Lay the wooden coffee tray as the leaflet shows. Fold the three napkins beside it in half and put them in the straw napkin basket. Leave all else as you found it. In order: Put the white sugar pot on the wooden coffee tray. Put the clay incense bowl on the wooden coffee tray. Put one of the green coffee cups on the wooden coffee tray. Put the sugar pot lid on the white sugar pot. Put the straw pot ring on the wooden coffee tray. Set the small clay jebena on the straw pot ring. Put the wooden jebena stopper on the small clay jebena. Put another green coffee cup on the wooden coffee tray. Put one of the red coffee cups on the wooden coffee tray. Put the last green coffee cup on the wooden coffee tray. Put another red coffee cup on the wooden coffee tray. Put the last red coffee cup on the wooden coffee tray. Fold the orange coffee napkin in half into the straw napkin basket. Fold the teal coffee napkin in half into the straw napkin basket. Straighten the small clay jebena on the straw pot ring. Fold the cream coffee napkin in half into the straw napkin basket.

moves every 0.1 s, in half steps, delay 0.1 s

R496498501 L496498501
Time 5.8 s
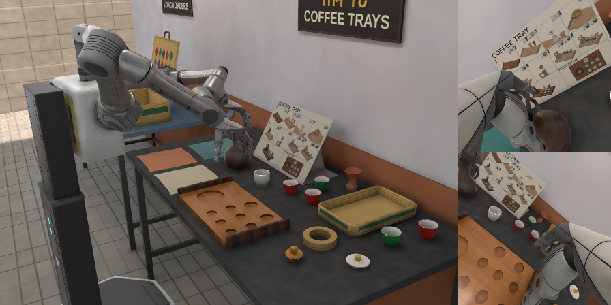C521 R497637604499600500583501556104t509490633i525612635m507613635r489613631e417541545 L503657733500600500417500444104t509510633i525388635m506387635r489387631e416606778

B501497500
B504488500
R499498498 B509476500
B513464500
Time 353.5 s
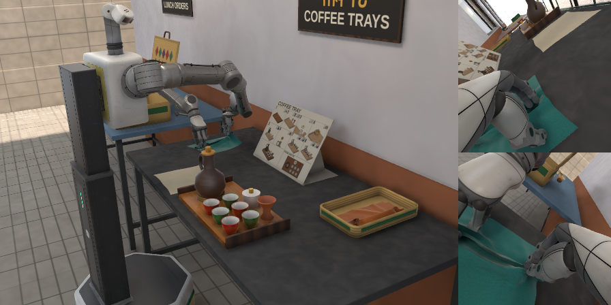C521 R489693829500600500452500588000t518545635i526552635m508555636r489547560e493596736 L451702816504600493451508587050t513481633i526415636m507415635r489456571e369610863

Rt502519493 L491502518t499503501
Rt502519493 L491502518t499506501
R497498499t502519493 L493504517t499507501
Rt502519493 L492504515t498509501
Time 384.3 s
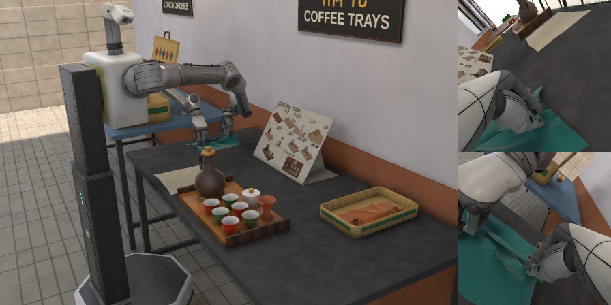C521 R489693829500600500452500588000t518545635i526552635m508555636r489547560e493596736 L452702815501600497457503590001t517460635i526443636m507443637r489456571e374609862

Rt502519493 L499504498t501495498i499502499m499504498
Rt502519493 Lt502485496i498505498m499507496r500500499
Rt502519493 Lt503477492i497508496m498511494r500500497
Rt502519493 Lt503472490i497510496m498513493
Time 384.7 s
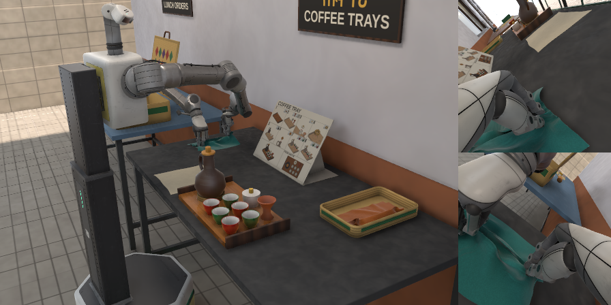C521 R489693829500600500452500588000t518545635i526552635m508555636r489547560e493596736 L452702815502600497457504590000t517461635i525447635m507444637r489456570e374609862

Rt502519493 L497502499t503472490r500500497
Rt502519493 Lt503472490r500500497
Rt502519493 Lt503473490r500500497
Rt502519493 L499504498t503473490r500500497
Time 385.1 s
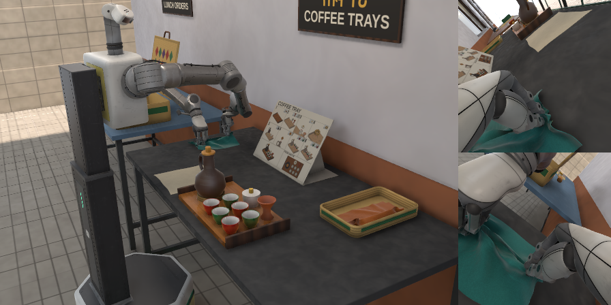C521 R489693830500600500452500588000t518545635i526552635m508555636r489547560e493596736 L452702815501600497457504590000t517460636i525447635m504446636r489456566e374609862

Rt502519493 Lt503473490r500499497
Rt502519493 Lt503473490r500499497
Rt502519493 L499502498t503473490r500499497
Rt502519493 Lt503473490r500499498
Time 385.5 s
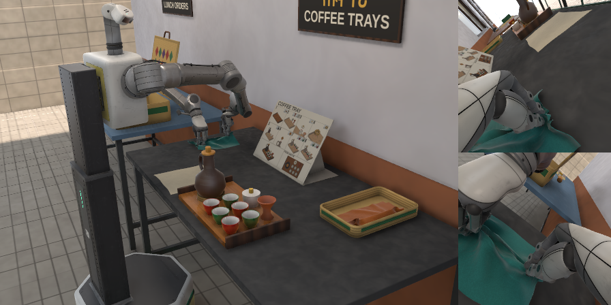C521 R489693830500600500452500588000t518545635i526552635m508555636r489547560e493596736 L452702815501600497457503590000t517460636i525447635m504446636r489455563e374609862

Rt502519493 Lt503473490
Rt502519493 Lt503473490r500498499
Rt502519493 Lt503473490
Rt502519492 Lt503473490
Rt502519492 Lt503473490
Rt502519493 Lt503473490
Rt502519493 Lt503473490
Rt502519493 Lt503473490
Rt502519493 L499498498t503473490
Rt502519493 L499494496t503473489
